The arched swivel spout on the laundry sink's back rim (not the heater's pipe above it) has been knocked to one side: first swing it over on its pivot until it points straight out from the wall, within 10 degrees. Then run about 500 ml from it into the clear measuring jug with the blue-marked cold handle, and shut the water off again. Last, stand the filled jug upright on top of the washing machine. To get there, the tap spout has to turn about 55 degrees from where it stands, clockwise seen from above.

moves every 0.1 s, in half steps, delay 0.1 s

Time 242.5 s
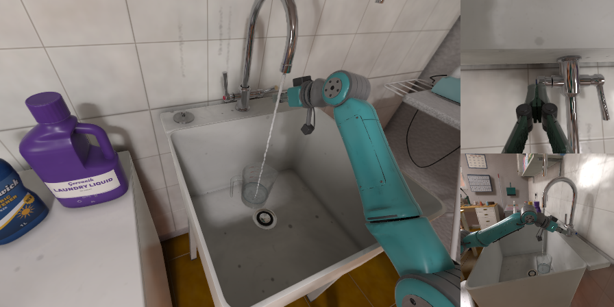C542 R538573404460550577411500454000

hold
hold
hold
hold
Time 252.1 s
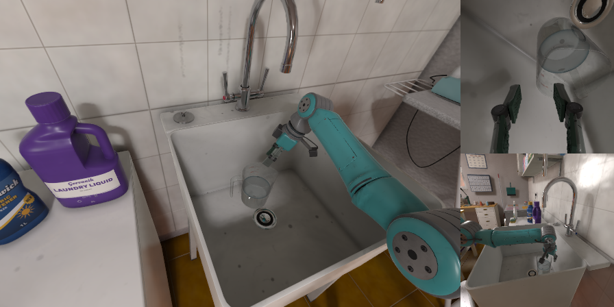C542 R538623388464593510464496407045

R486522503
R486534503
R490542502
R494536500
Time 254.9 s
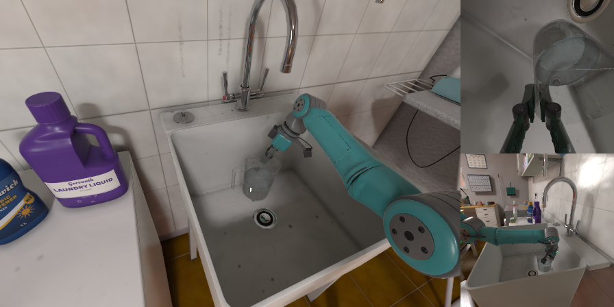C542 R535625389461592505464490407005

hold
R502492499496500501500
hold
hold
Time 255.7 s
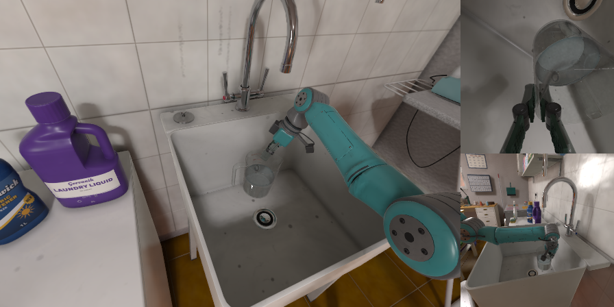C542 R535617388461592505464490407005

R499412464500500506500
R495408450500500506500
R493410438503502507500
R490414433504502509500
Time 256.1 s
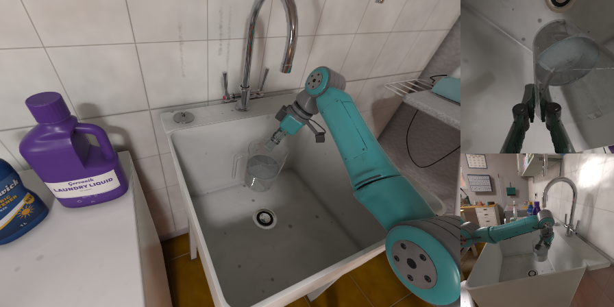C542 R534598378458590507464491407005

R485418429504502509500
R477420427504500509500
R468418431504500509500
R461416440502500510500
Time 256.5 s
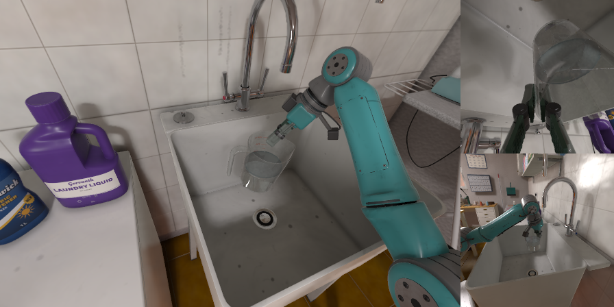C542 R529581362453588512463493407005

R451416453502500510500
R440416463501500508500
R431420472500500506500
R425426478500500506500
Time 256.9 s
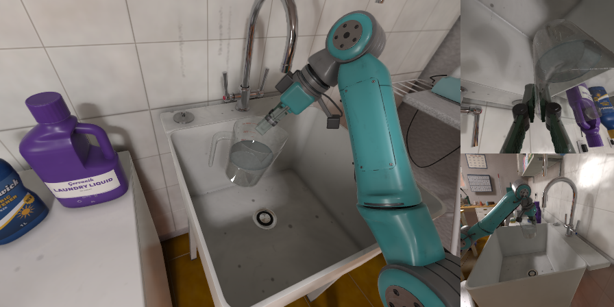C542 R516564354449585514463493407005

R416434479
R411442477
R407456472
R406468469496498501500
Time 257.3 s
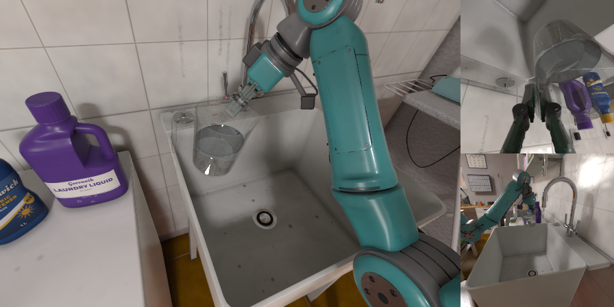C542 R496553350448584514463493407005

R406478460495498498500
R409486454495500498500
R411496449495500498500
R413502444495498498500
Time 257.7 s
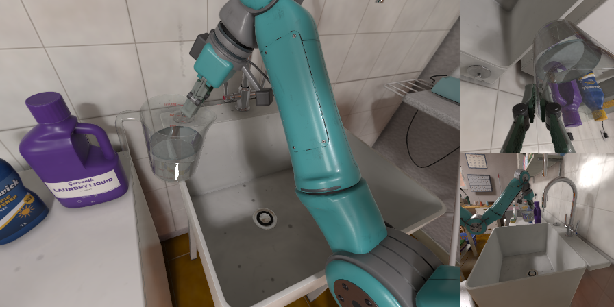C542 R475551340451586512463492407005

R414510442494498496500
R417518443494498496500
R421524441494498496500
R425530442494498496500
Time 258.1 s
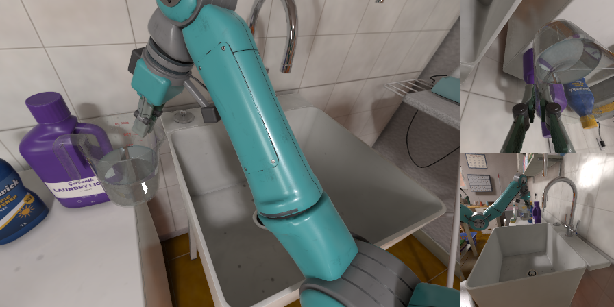C542 R455556328455589509464491407005

R428538443494498496500
R433546445492500497500
R439556449492500497500
R447564454495498498500
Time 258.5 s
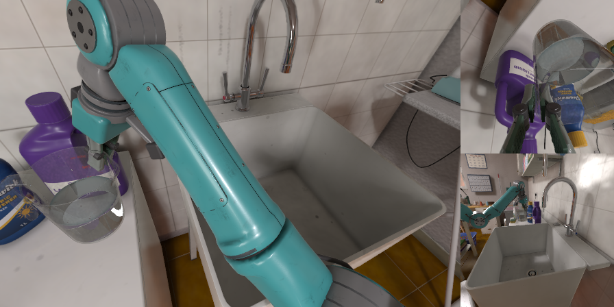C542 R439568316459591506464490407005

R462566464495498498500
R475560475
R488548485
R494536491
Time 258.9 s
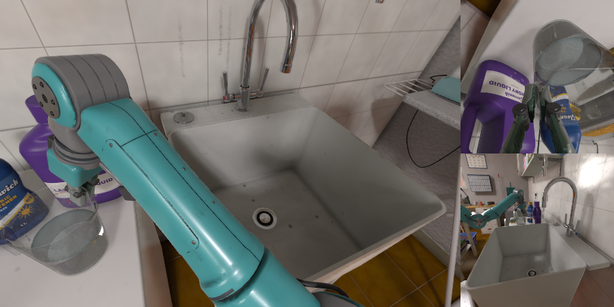C542 R432583310460592505464489407005

R501524497
R502512499
R503506501498500501500
R502506499
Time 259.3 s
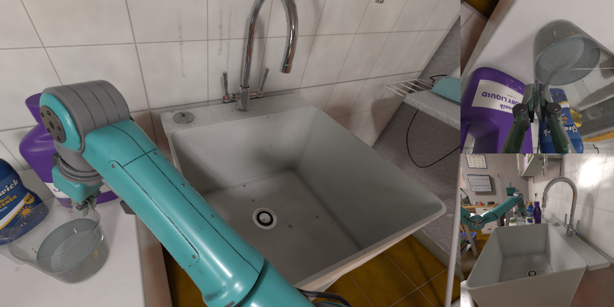C542 R432588309461592505464489407005

R504502499
hold
R504502499498500501500
hold
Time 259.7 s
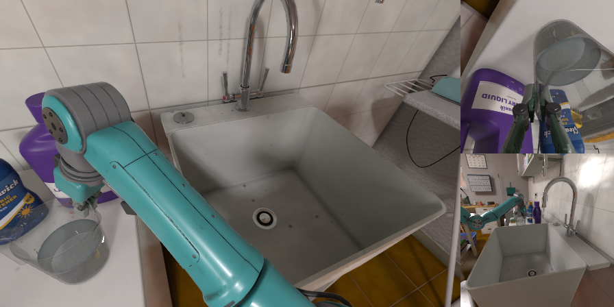C542 R432588309461592504464489407005

R501504497500500500540
R501504497500500500540
R502504499500500500540
R502502499500500500540
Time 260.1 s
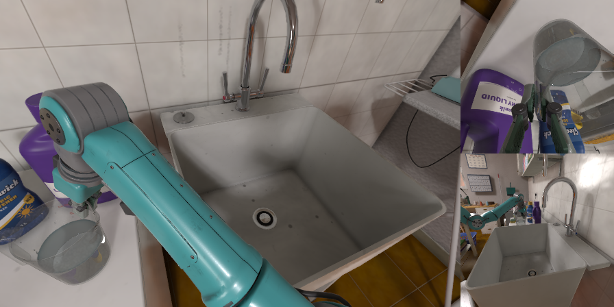C542 R432589309462592504464490407020

R502498499501500502530
hold
R502494499
R502480499
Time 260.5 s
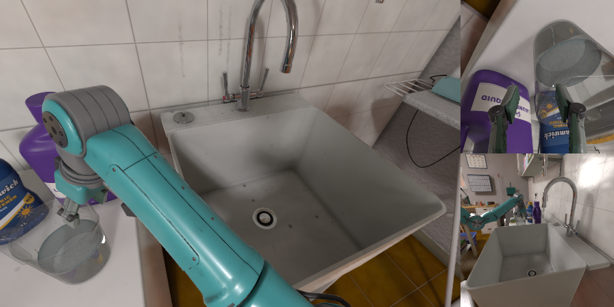C542 R432589309461592505464490407050

R502462499
R508440499
R514424499
R526420496
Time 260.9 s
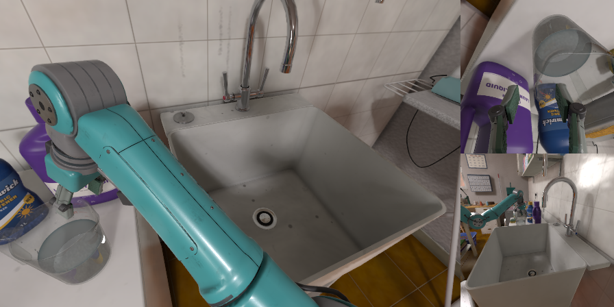C542 R433577309461592505464490407050

R535424495
R533438496
R526456496
R516476498
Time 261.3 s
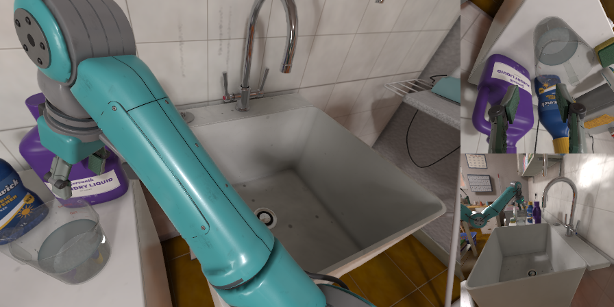C542 R440564308461592505464490407050

hold
hold
hold
hold
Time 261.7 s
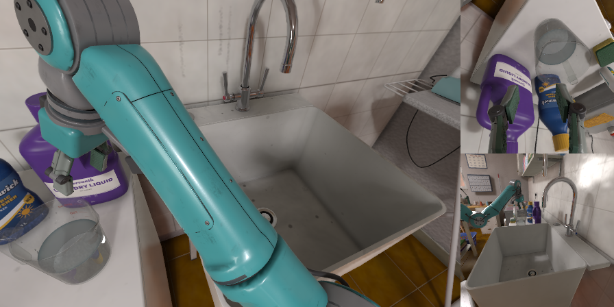C542 R441563309461592505464490407050

hold
hold
hold
hold
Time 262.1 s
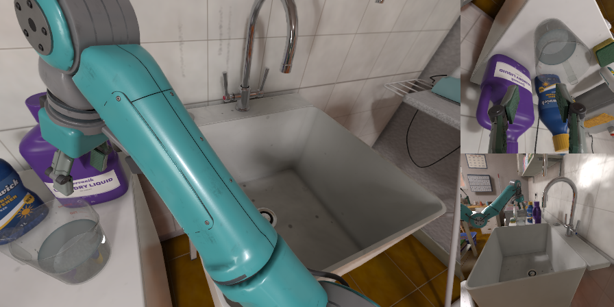C542 R441563309461592505464490407050

hold
hold
hold
hold
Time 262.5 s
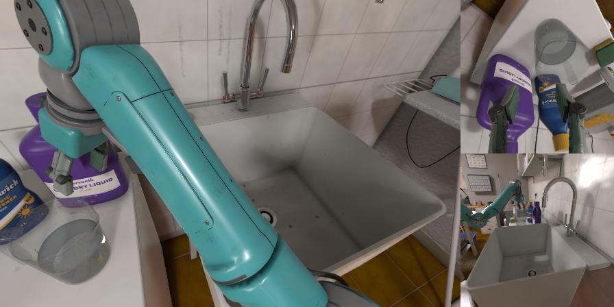C542 R441563309461592505464490407050

hold
hold
hold
hold
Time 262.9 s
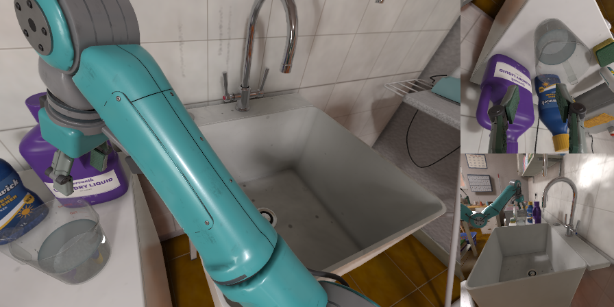C542 R441563309461592505464490407050

hold
hold
hold
hold
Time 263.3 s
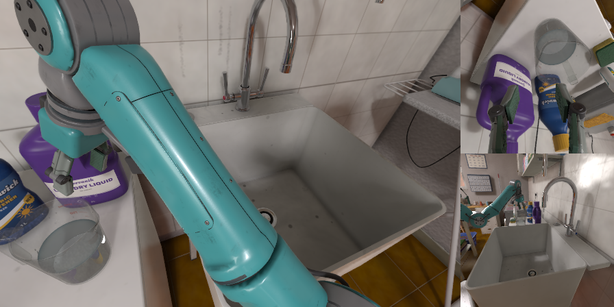C542 R441563309461592505464490407050

done
